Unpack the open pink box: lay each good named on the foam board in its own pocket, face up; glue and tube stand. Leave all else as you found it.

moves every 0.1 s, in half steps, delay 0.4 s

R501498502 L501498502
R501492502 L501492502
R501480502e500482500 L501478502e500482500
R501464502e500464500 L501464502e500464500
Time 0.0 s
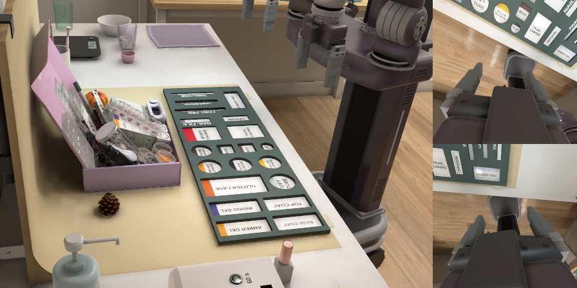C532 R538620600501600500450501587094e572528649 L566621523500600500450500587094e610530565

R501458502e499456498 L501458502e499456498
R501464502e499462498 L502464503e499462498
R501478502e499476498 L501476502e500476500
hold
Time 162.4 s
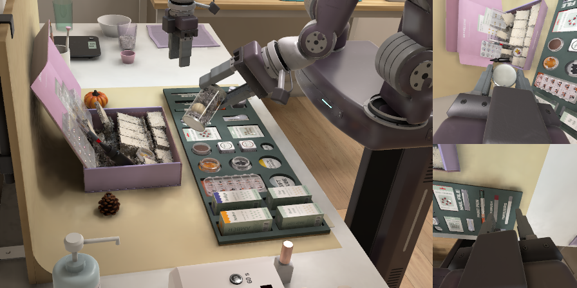C532 R487641574501600500447501585046e535535576 L507617482422561514562576518051e580520481

L587550504544502454500
L580550504547504452500
L575546505549506455500
L568540505553504464500
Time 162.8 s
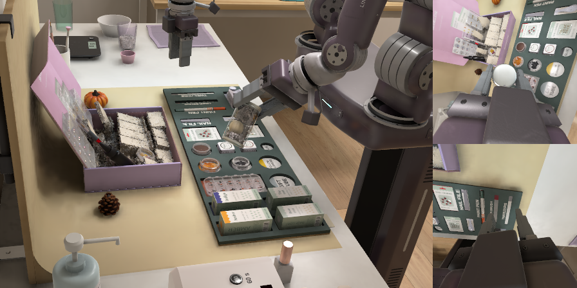C532 R487641574501600500447501585046e535534576 L526625483437570534578555531051e583520476

L557536505552502477500
L533538502535500488500
L514538500
L504524499
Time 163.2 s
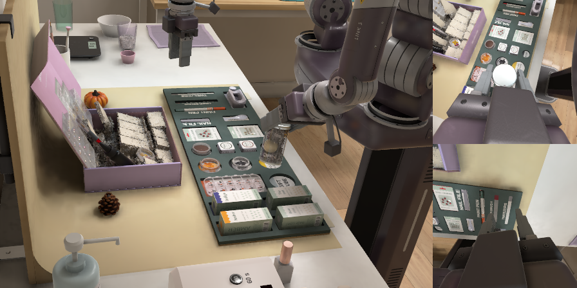C532 R487641574501600500447501585046e535534576 L542635485461569561590516540051e574525461

L501510502
hold
hold
L502498499
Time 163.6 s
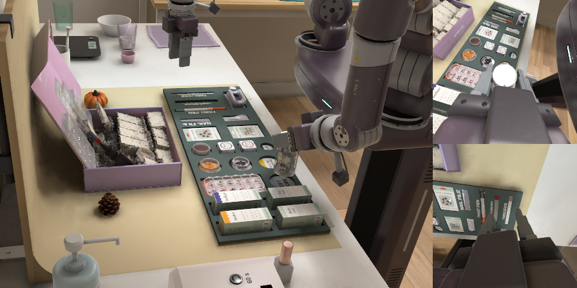C532 R487641574501600500447500585046e535534576 L548643485466557575591500541051e568540442

hold
L502506499
L502522496499500503500
Re500498500 L502530496e496532483
L503528498
L502518499498498501511
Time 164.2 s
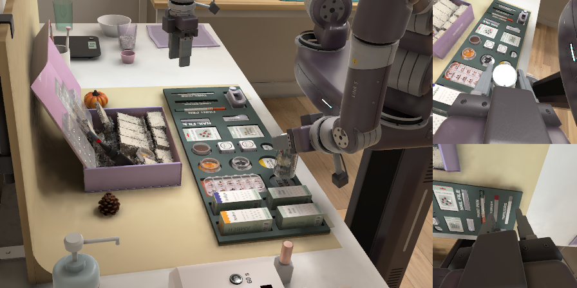C532 R487641574501600500447501585046e535534576 L548643485466558574591500541051e567541441

L503508501
hold
hold
hold
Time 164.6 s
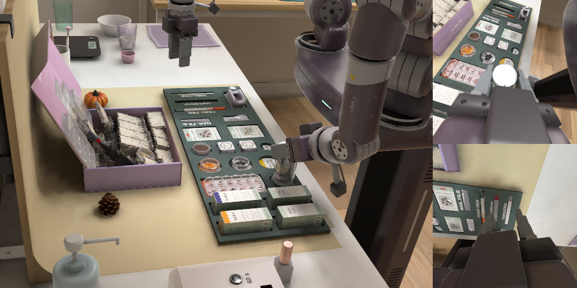C532 R487641574501600500447501585046e535534576 L548649485466558574591501541051e566547438

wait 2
R493500471500504500500 L505486489
R482502437501510502492 L512472478
R473502405501514504500 L513468472
R468502387499518506493 L508472473497500499500
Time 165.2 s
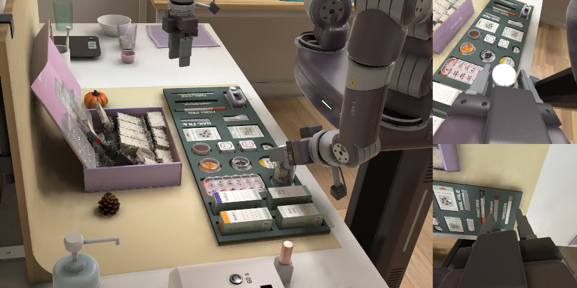C532 R487641574501600500447501585046e535534576 L549650485465558573591502542062e566548437

R464504378499522510500 L479482461475500502500
R460504375500524514492 L448492448453498505500
R457504375499526520500 L441496451450490507500
R457504375498526526490 L449496457456480510496
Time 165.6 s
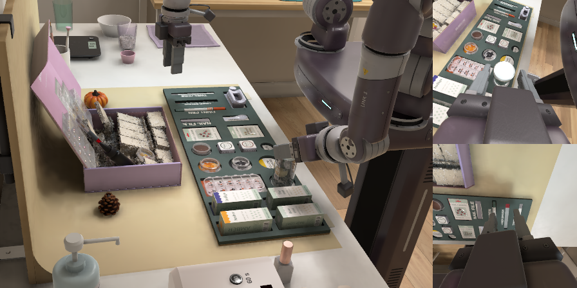C532 R482642559499600501454499589031e533536570 L550645480465558573591502542062e570543438

R456502373500526532500 L459496460459478511500
R457500375501524538500 L463496462459482511500
R452500375502520547500 L465496466459486511500
R451498376505516554500 L469496468460490508495
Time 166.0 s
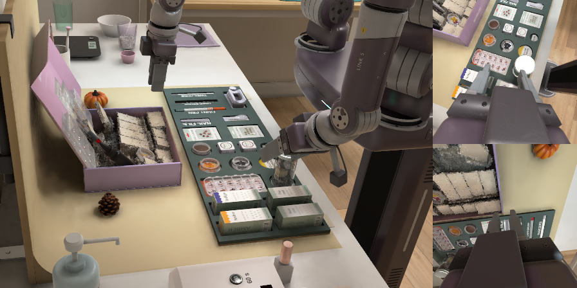C532 R474643533489599503471494595014e529541557 L540643470459576551588518544061e572533449

R453496383507512560500 L472496468459492503500
R455494393507508560500 L472496468460492501500
R458502422505504550500 L473494470463492498500
R462510451502502535500 L476494471468492495496
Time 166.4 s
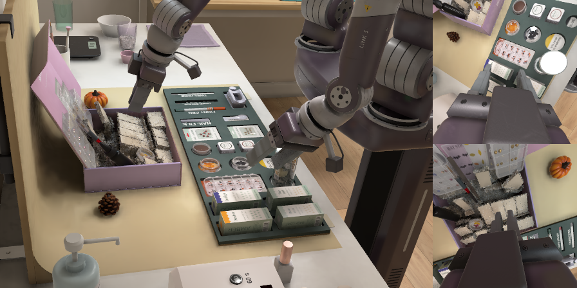C532 R465644507463592509489486598013e530550541 L532642462449583522581537546053e575528460

R476508478501500519500 L478494474473488492500
R491502494 L480494477481484489500
R499498503499500503500 L483494482498472487500
L486494486514458486496
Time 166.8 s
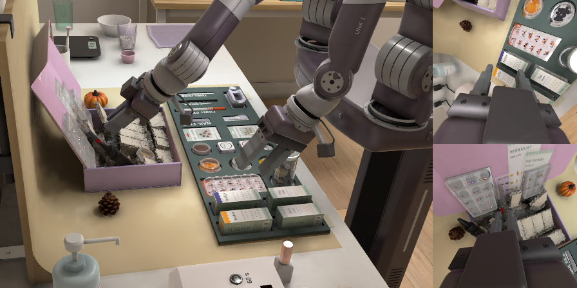C532 R457644489435575516501479598013e533566525 L527642456448586499579548539053e578528471

L484496484525446483500
L486498486530438480495
L489500491532434479500
L493498493529436478500
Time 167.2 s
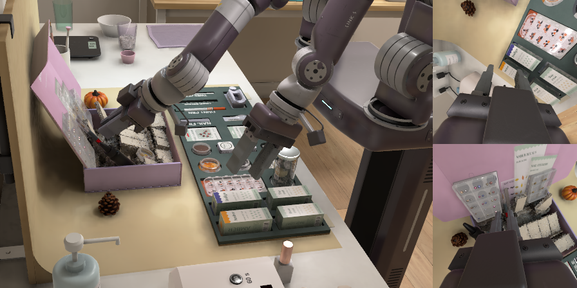C532 R454646486430569517503479598013e532571522 L522641451458589483576545547045e581532477

L496496493523438477500
L494498494519442478500
L494498494514448478500
L495498496511456481500
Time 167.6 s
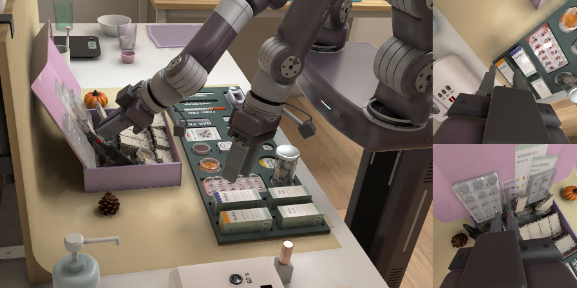C532 R453646486430569517503479598013e532571523 L519641448476596488556524580040e567527471

L499496498506474487500
hold
hold
hold
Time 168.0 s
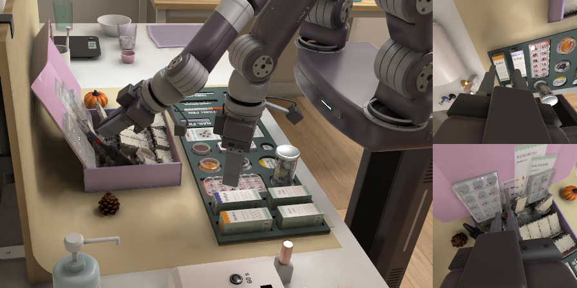C532 R453646486430569517503479598013e532571523 L518641446497600498515503599040e561530468

R501498502
hold
R499498503
R501498504 L501498504
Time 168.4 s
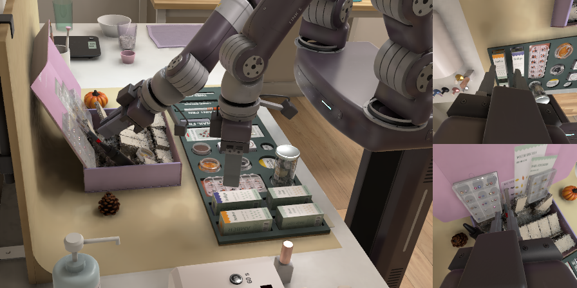C532 R453646486430569517503479598013e532571523 L518640446501600499508501600040e559532466

R501498504
hold
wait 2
R499506506499500498505
R494516509499502496500
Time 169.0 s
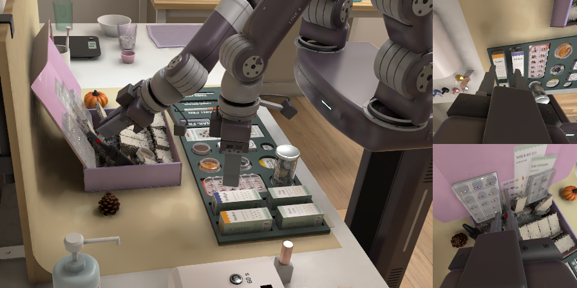C532 R453646486430569517503479598013e532571523 L518640446501600499508501600040e559532467

R485522510
R478524510500500500497
R480520509
R487512506
R493506504
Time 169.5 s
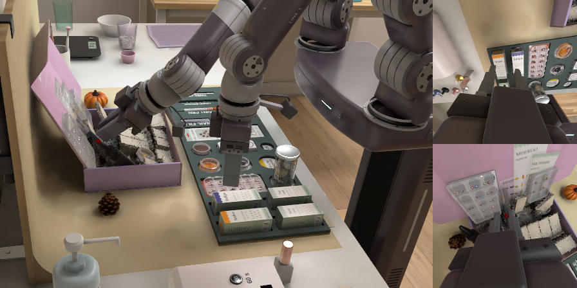C532 R452647487431570517503479598018e531572523 L518640446501600499508501600040e559532467

hold
hold
R502498503500500500497
hold
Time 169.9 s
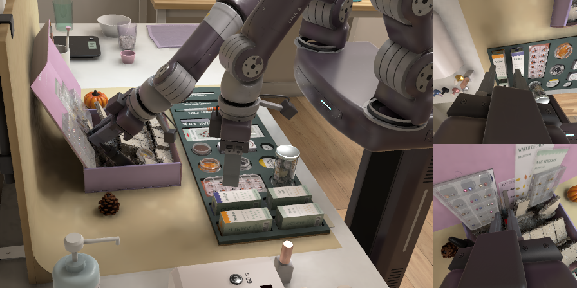C532 R448652488431570517503479598015e528577523 L518640446501600499508501600040e559532467

R501498502500500500497
hold
R501500502499500498497
hold
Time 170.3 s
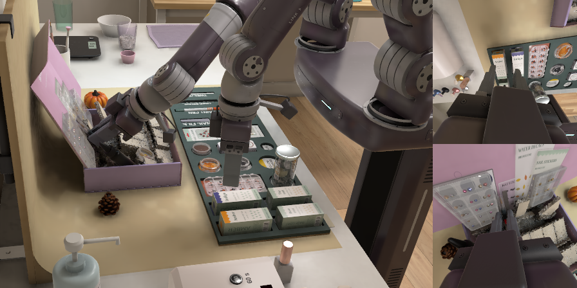C532 R448652488431570517503479598012e528577523 L518640446501600499508501600040e559532467

hold
hold
hold
R502480503
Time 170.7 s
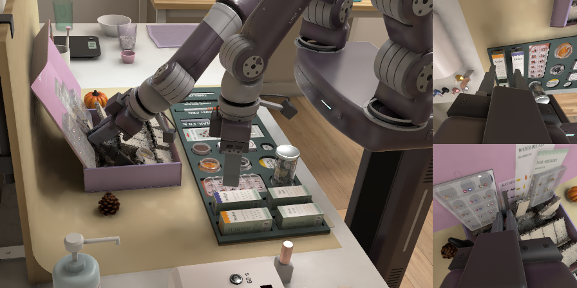C532 R448652488431571517503479598009e528577523 L518640446501600499508501600040e559532467

R502456503499500498500
R507424507497500485500
R516410520496500469500
R537422552493496461500
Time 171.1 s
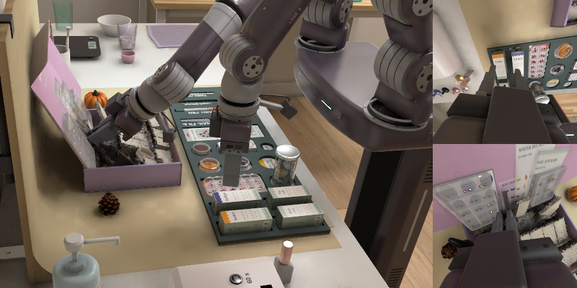C532 R448652488431571517503479598009e528577523 L518641446501600499508501600040e559532467

R558450586492494460500
R568476609494494463500
R572492615497494466500
R574500617497494471500
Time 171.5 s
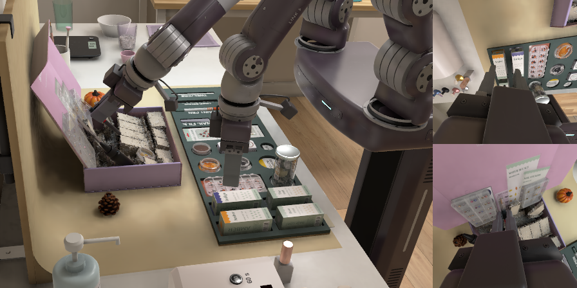C532 R450637491442580515499481598009e528566526 L518641446501600499508500600040e559532467

R574502617497494471500
R574502617497494471500
R574500617497494471500
R574500617497494471500
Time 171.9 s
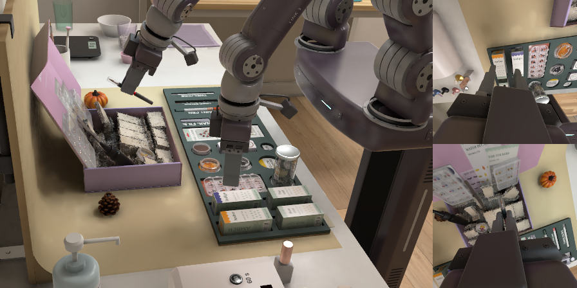C532 R462633510460591510491486599009e532546542 L518640446501600499508500600040e559532467

R575502616497494471500
R575502616497494471500
R574506614498494472500
R567532604498494475500
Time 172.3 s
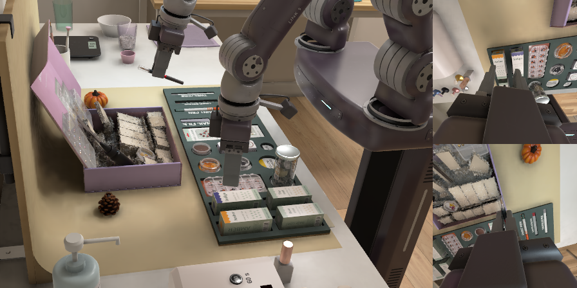C532 R478633537480598505483491598009e538535557 L518640446501600499508500600040e559532467

R557562589499496477500
R536592558500498486500
R518610527500498493500
R507600507
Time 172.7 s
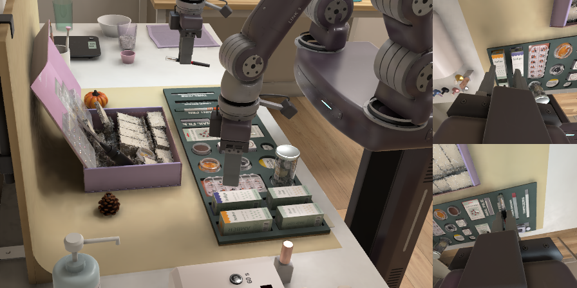C532 R491634558497600502478497597009e543530569 L518640446501600499508501600040e559532467

R504574502
R504538499
hold
hold
